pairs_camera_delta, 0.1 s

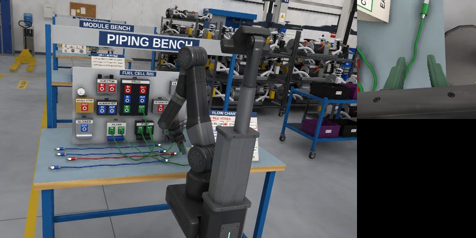R 21 172 1685, 29 85 43, 37 31 -87, 33. Base. Camera 753, 11 -95 -30

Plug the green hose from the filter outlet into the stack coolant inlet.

position x=+44 y=+9 z=+8 rotation rx=-0.9 ry=+8.4 rz=+2.5 | base forward=+0 left=+0 turn_left=+0.0
